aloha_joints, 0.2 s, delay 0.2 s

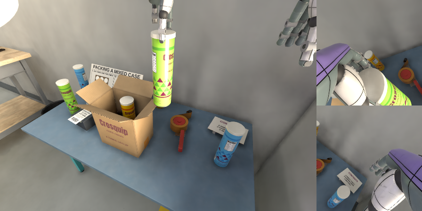R joints 126 36 -66 102 -104 105 -120, 490 -112 592, 0 0 -100, 100 0 0, 96, tips 15 -12 123, 21 106 124, 4 106 125, -13 107 122. L joints 141 36 -96 81 86 -88 56, 568 169 577, -7 -2 -100, -98 -20 7, 62, tips 15 -8 124, 24 -84 126, 7 -85 126, -11 -43 56. Torso joints 488. Base. Head 20 38. Camera 137 30 677, 74 27 -62, 34 -94 0
[2.456, 0.621, -1.677, 1.420, 1.509, -1.538, 0.973, 0.65, 0.015, -0.008, 0.124, 0.024, -0.084, 0.126, 0.007, -0.085, 0.126, -0.011, -0.043, 0.056, 2.196, 0.633, -1.150, 1.772, -1.807, 1.827, -2.094, 1.00, 0.015, -0.012, 0.123, 0.021, 0.106, 0.124, 0.004, 0.106, 0.125, -0.013, 0.107, 0.122, 0.488, 0.000, 0.000, 0.000, 0.348, 0.664]

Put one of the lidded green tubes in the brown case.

[2.458, 0.664, -1.769, 1.296, 1.433, -1.575, 1.066, 0.49, 0.016, -0.021, 0.124, 0.023, -0.078, 0.125, 0.006, -0.077, 0.124, -0.011, -0.043, 0.056, 2.194, 0.633, -1.151, 1.772, -1.808, 1.826, -2.094, 1.00, 0.015, -0.012, 0.123, 0.021, 0.106, 0.124, 0.004, 0.106, 0.125, -0.013, 0.107, 0.122, 0.488, 0.000, 0.000, 0.000, 0.346, 0.662]
